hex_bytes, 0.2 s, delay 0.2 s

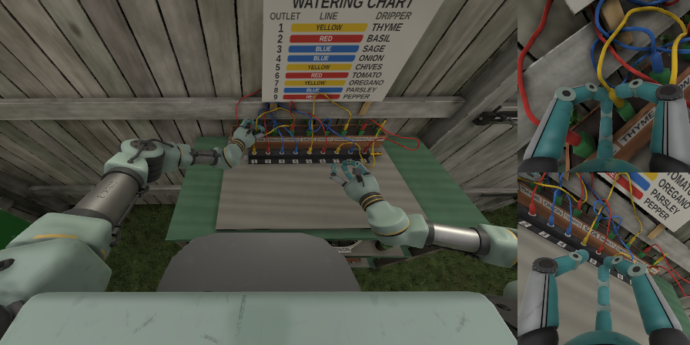R 298 469 381, -10 22 97, 99 0 10, 17, tips 0 -34 147, 8 4 147, -6 4 146. L -20 495 646, 40 5 92, 92 3 -40, 8, tips 0 26 132, 5 3 134, -4 3 133. Base. Head 0 53. Camera 631, 0 80 60, 100 0 0

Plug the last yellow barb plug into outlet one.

800800800800800800E39800800800800800800800800800800800800800800800D10800800800800800800800800800800800800800800
